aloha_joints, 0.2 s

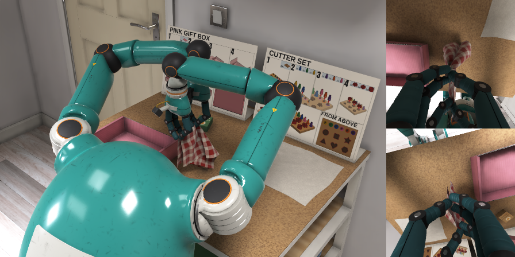R joints 140 35 -67 107 109 -96 32, 359 67 186, 9 1 -100, 28 96 4, 0, tips 0 -6 144, 12 5 146, -12 6 146. L joints 133 56 -71 103 -66 100 -13, 446 67 183, -4 0 -100, -5 -100 0, 0, tips 0 3 143, 12 -8 142, -12 -4 147. Torso joints 344. Base. Camera -549 -569 897, 71 46 -53, 55 -84 0
[2.325, 0.977, -1.239, 1.803, -1.151, 1.743, -0.227, 0.00, 0.000, 0.003, 0.143, 0.012, -0.008, 0.142, -0.012, -0.004, 0.147, 2.440, 0.606, -1.176, 1.861, 1.911, -1.681, 0.552, 0.00, 0.000, -0.006, 0.144, 0.012, 0.005, 0.146, -0.012, 0.006, 0.146, 0.344, 0.000, 0.000, 0.000]

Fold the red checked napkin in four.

[2.297, 1.044, -1.229, 1.883, -1.147, 1.733, -0.221, 0.00, 0.000, -0.016, 0.131, 0.012, -0.001, 0.140, -0.012, 0.017, 0.135, 2.449, 0.538, -1.188, 1.831, 1.895, -1.664, 0.585, 0.00, 0.000, 0.002, 0.140, 0.012, -0.002, 0.142, -0.012, -0.002, 0.143, 0.344, 0.000, 0.000, 0.000]
